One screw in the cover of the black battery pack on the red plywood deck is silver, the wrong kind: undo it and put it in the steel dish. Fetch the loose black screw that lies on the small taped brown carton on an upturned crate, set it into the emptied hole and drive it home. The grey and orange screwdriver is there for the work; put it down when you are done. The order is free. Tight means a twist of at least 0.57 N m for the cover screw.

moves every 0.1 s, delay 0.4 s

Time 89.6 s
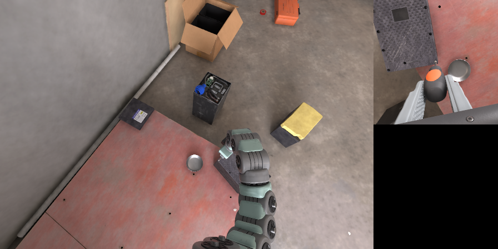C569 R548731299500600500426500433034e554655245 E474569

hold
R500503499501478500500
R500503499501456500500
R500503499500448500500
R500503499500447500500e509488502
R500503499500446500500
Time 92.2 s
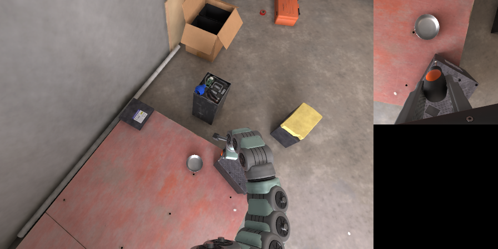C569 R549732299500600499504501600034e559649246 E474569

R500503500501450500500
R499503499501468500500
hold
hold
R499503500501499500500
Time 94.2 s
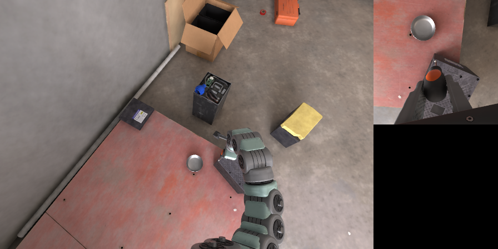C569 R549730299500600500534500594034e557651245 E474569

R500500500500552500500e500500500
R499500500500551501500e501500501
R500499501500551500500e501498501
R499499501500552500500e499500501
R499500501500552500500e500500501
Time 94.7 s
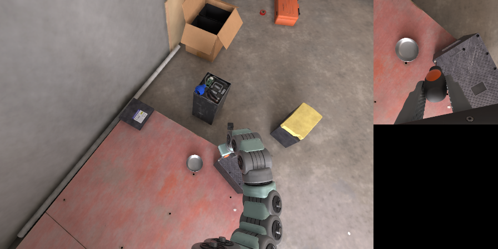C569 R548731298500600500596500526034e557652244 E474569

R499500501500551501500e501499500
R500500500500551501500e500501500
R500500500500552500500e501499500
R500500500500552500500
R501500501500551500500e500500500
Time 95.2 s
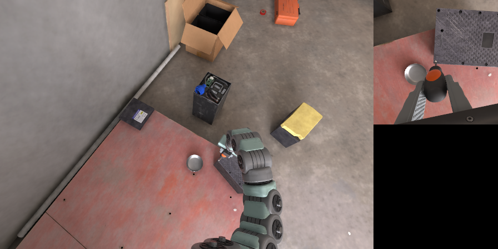C569 R548730299500600500583500444034e557652245 E474569

R500500501500551500500e499500500
R501500501500552500500e500499500
R500500500500552500500
R501501500500548500500e495507499
R499500501500530500500
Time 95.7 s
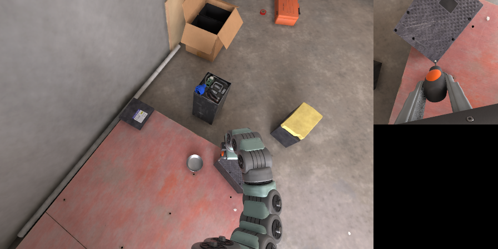C569 R548731299499600500502500400034e557652245 E474569

R500500501500511500500
hold
hold
hold
R500499500
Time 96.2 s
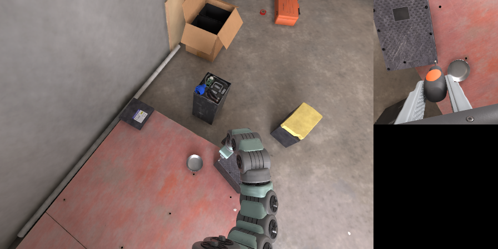C569 R548731299500600500426500432034e555654245 E474569

hold
R500500499
R500502499
R500504500
R500504500
hold
R500504499
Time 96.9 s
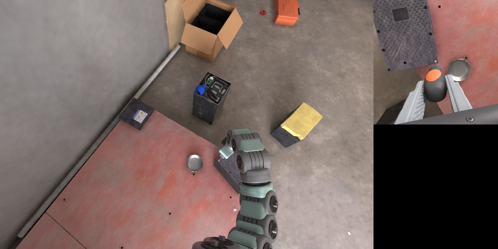C569 R548731299500600500426500433034e555655244 E474569

hold
hold
R500501499
R500498499
hold
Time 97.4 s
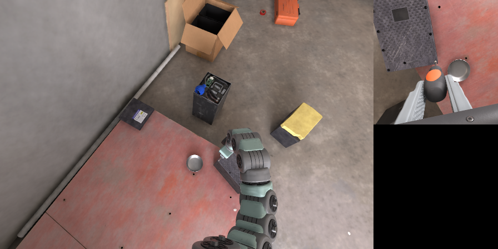C569 R548731299499600500426499432034e555655245 E474569

hold
hold
hold
R499500500
R499501501
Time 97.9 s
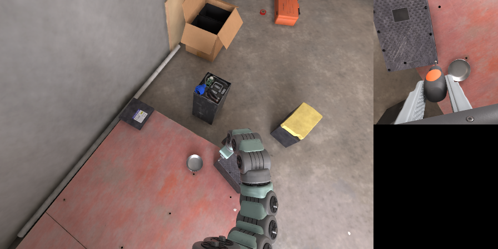C569 R549731299500600500426500433034e555655244 E474569

R499503501
R500504500
R500505500
hold
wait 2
R500501498
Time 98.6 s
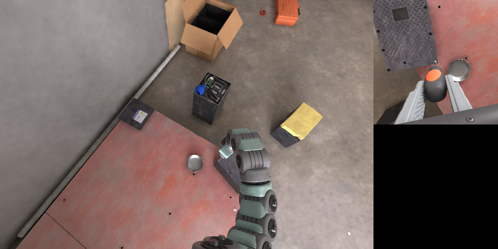C569 R548731299500600500426499433034e555655245 E474569

R500498498
R500498499
hold
hold
hold
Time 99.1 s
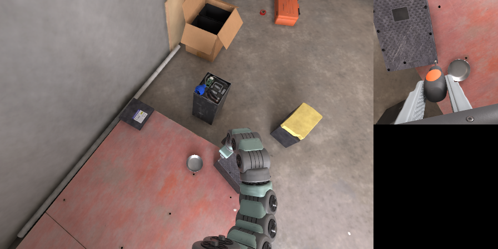C569 R548731299500600500426500433034e555655245 E474569

R500500500
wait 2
R500500500
R500502500
R501503500
R500504500
R500503500
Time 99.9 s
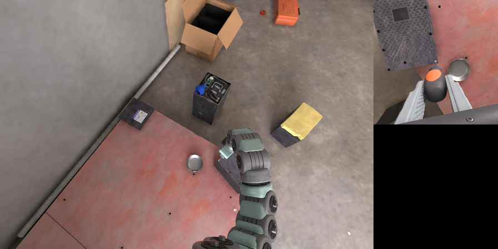C569 R548731299500600500426500433034e555655245 E474569

hold
hold
R499504499501479500500
R499504499501457500500
R500504499500447500500e510488501
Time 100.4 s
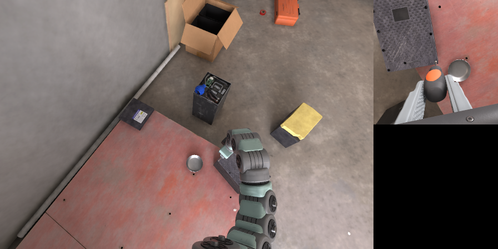C569 R548732299500600500426500432034e554655245 E474569

R500504499500447500500e509488502
R500504499500447500500e507490501
R500504498500446500500e502498499
R500504498500446500500
R500504498501446500500e499503498
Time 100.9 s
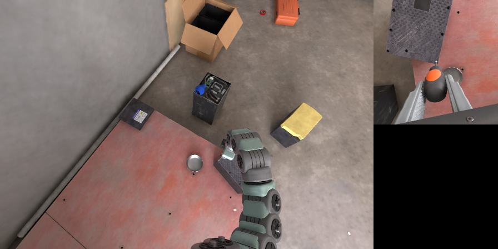C569 R548732299500600500468500405034e557652245 E474569

R500504498501446500500
R500504498501447499500e500500498
R500504499500447500500e500501499
R501504499500446500500e499503498
R500504498501446499500e499502497
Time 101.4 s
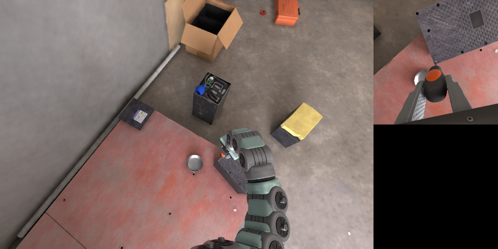C569 R548732299499600500561500421034e559649246 E474569

R500504498501446499500e499502497
R501504499501446500500e500502498
R502504499500447500500e499503498
R501504499501447500500e500501498
R500504499501446499500e499502498
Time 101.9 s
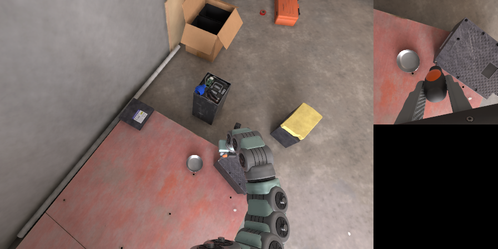C569 R548732299500600500600500506034e559649246 E474569

R500504499501446499500e499502498
R501504499501446500500e499503498
R501504499501446500500e500501498
R500504499501447500500e501500499
R500504500501447499500e499502498
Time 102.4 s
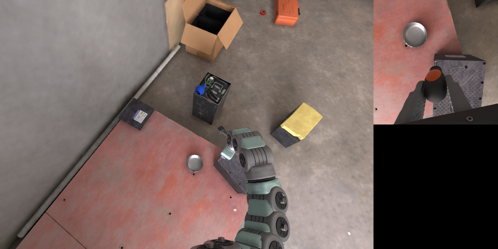C569 R549732299499600500550501586034e559649246 E474569

R500504500501446500500e499502498
R500504499501446500500e499502498
R500504499501450500500e501500498
R500504499501468500500
hold
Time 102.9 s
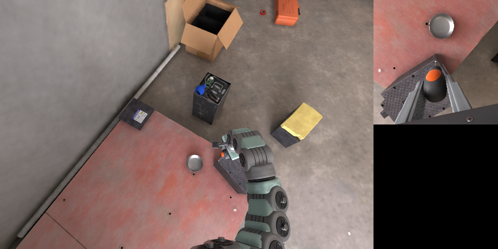C569 R549731299500600499456500590034e559649246 E474569

hold
hold
R500500499501506500500
R500496499501515500500
R500496499500530500500
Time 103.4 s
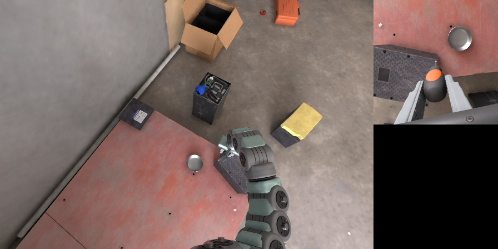C569 R549731299499600499410500543034e559648246 E474569

R500498500500544500500
R501500500500550500500
R501500499500551500500e496506499
R501500499499551500500
R500500500499551500500e500499501
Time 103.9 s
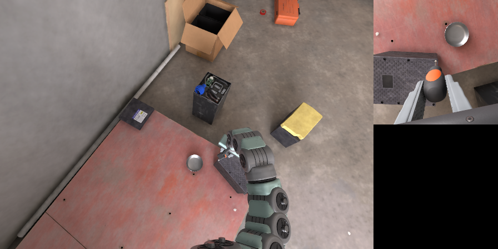C569 R549730299500600500423500563034e559649245 E474569

R499499501500552500500
R500499501500552500500e501498500
R499500500500551501500e501499499
R500500500500551500500e501498500
R500500500500551500500e500501499
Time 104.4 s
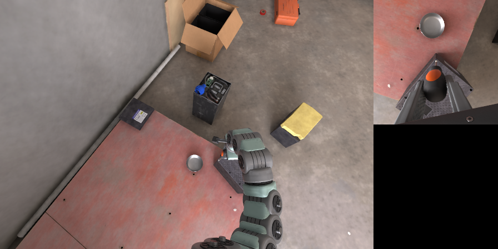C569 R549730298500600500506500600034e557652245 E474569

R500500500500551500500e500501500
R499499500500552500500e501498500
R499499500500552500500e500499500
R499500500500551501500e501499500
R500500501500551501500
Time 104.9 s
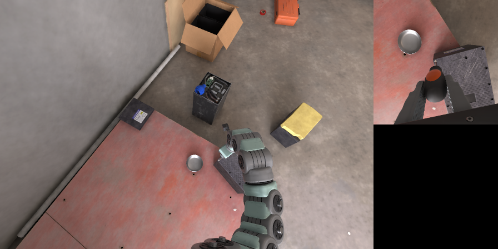C569 R549730298500600500585500553034e557652245 E474569

R500500501500551500500e499501500
R499500501500552500500e501499500
R500499500500552500500e501498500
R500499500500551500500e499501500
R500500501500551500500e500500500
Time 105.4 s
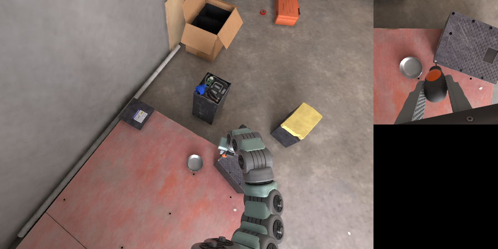C569 R548730298500600500595500470034e557652245 E474569

R500501501500552500500e501499501
R501500501500552500500e500500500
R500500500500551500500e499501499
R500501500500551500500e499502499
R500501501500548500500
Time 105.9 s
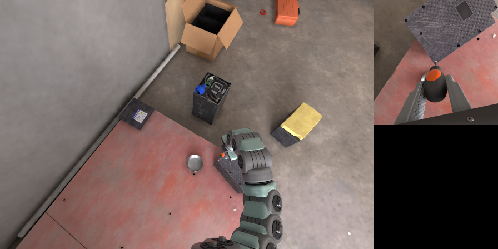C569 R548730299500600500521500402034e557652245 E474569

R501500501500530500500
R500499501501511500500
hold
R500500499500500500500
hold
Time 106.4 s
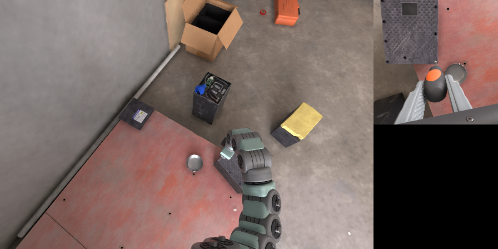C569 R548731299500600500440500420034e556653245 E474569

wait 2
R499500500
R499502500
R499504500
R499503500
hold
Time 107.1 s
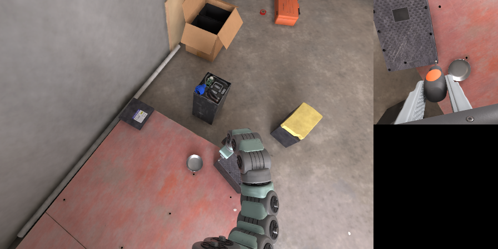C569 R548731299500600500426500433034e555654244 E474569

R500503499
hold
R500503499500497500500
R499503499500478500500
R499503499500458500500e508490501
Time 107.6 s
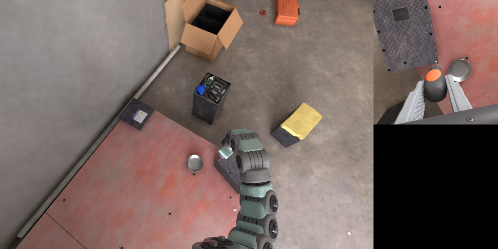C569 R548731299500600500426500433034e555654245 E474569

R499503499500449500500
R500503499500447500500
R499503498500446500500
R500503498500446500500e502497499
R500503498500446500500
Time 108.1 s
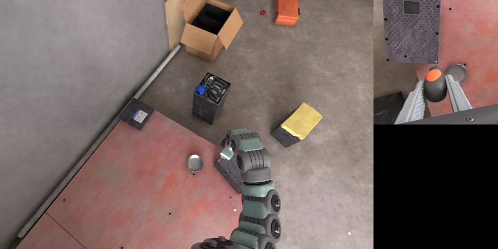C569 R548731299500600500450500413034e557652245 E474569

R500503498500446500500e499502499
R500503498500446500500
R500503498500446500500e499503498
R500503498500446500500
R500503498500446500500e499503498
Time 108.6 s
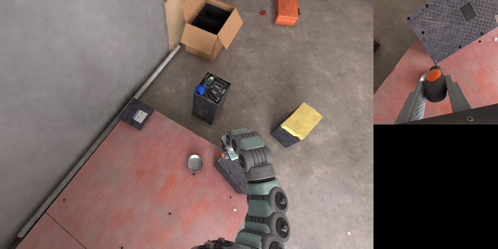C569 R548731299500600500535500406034e559648246 E474569

R500503498500446500500
R500503498500446500500e499503498
R500503498500446500500
R500503499501447500500e499502498
R500503499500446500500
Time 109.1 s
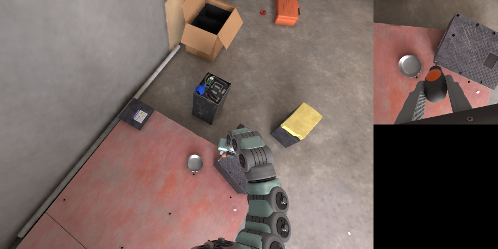C569 R548731299499600500599501488034e559649245 E474569

R500503499501446499500e498504499
R500503499501446500500
R500503499501446500500e499503498
R500503499500446500500
R499503499501446499500e498504498
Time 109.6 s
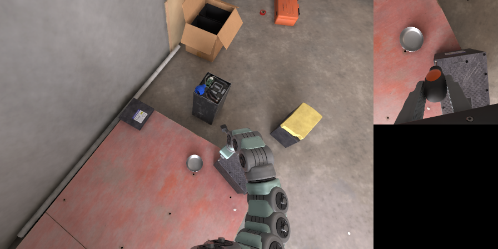C569 R549732299499600500565501576034e559648246 E474569

R499503499501446500500
R500503499501447500500e499503498
R500503500500446500500
R499503499500450500500e498504498
R499503499501468500500
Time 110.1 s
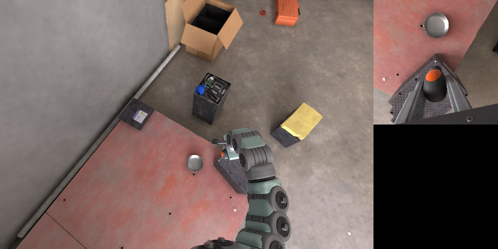C569 R549731299500600500472500596034e559649246 E474569

hold
hold
R500503500500499501500
hold
hold
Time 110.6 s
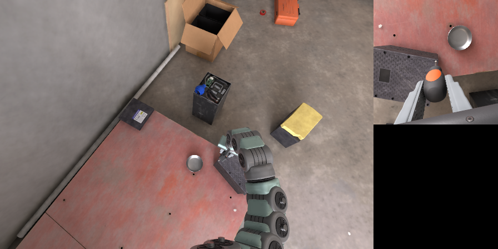C569 R548731299500600500410500543034e559649246 E474569

R499499499501507500500
R500495499501516500500
R500495499500530501500
R501498499500544501500
R500500499499550500500e496505499
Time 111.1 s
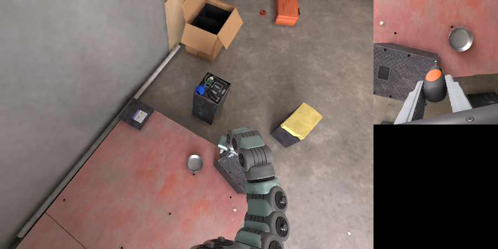C569 R549731299500600500409500540034e559649246 E474569

R500500499499551500500e499500501
R500500501500552500500e500500501
R500500500500552500500e500500500
R499500499500551500500e499501500
R499499500500551500500e501498500
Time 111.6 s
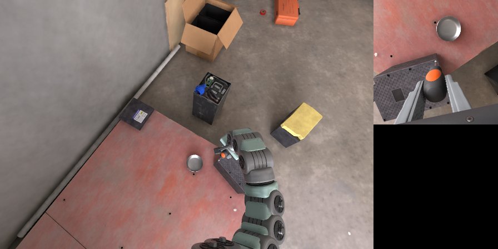C569 R549730298500600500449500586034e558651244 E474569

R499500500500552500500
R500500500500552501500e500500500
R499500501500552501500e501498500
R501499501500552500500e501498501
R499499500500552500500e501499500
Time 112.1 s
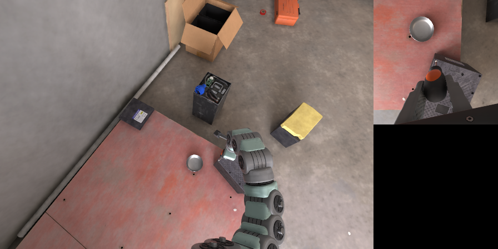C569 R548730298500600500541500591034e558651244 E474569

R499500500500551500500e500500500
R499500500500551500500e500500501
R500500501500552501500e499502500
R500500500500552501500e501499501
R500499501500552500500
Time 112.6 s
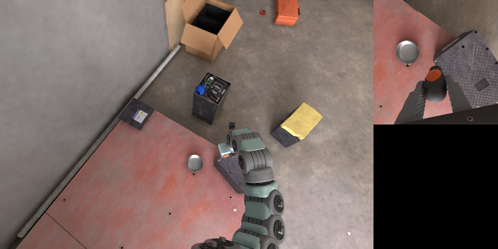C569 R548730298500600500598500518034e558651244 E474569

R500499501500552500500e500500501
R499500501500552500500
R501500501500551500500e500500500
R500500501500551500500e501498500
R501500501500552500500e502497500
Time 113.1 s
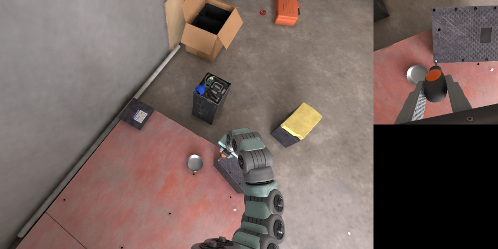C569 R548730298500600500571500429034e557652245 E474569

R500501501501552500500e500501499
R500501500500552500500e500501499
R500500499500548500500
R501499501500530500500
R500500501500511500500
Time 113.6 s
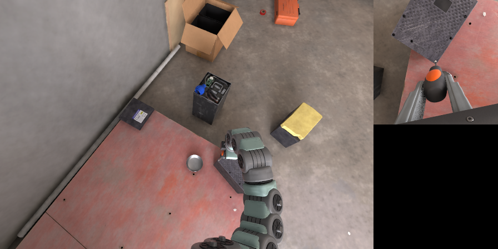C569 R548730299500600500482500402034e557651245 E474569

R500500501500502500500
hold
hold
R500500500
R500502500
